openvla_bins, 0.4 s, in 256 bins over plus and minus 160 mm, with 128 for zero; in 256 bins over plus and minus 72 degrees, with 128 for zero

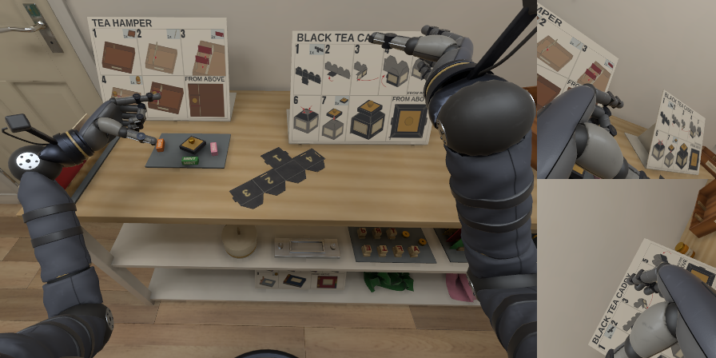R 215 -227 392, -47 -65 59, 88 -28 39, 96, tips 15 -12 123, 21 106 124, 4 106 125, -13 107 122, -28 104 102. L -246 -131 524, 98 -2 21, 11 91 -41, 71, tips 15 12 123, 16 -105 124, 6 -44 76, -10 -39 69, -21 -38 60. Camera 484, 0 -67 -74

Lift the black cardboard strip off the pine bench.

128 128 128 128 128 128 255 128 128 128 128 128 128 128 128 128 128 128 128 128 128 128 163 128 142 129 126 148 111 128 111 129 128 145 129 128 128 128 128 128 128 128 128 128
